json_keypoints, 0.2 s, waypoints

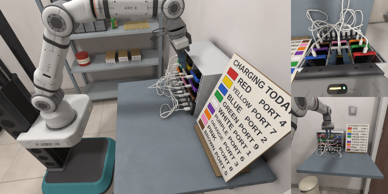R 702 21 186, 26 3 -96, -11 99 0, 19. Camera 559 -555 508, -3 75 -66, 100 0 -5
{"arm": {"points": [670.5, 17.7, 301.8, 704.3, 1.4, 186.2, 700.1, 40.1, 186.1]}}

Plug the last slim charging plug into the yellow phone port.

{"arm": {"points": [654.4, 15.8, 317.7, 689.6, -0.3, 202.4, 685.4, 38.3, 202.3]}}
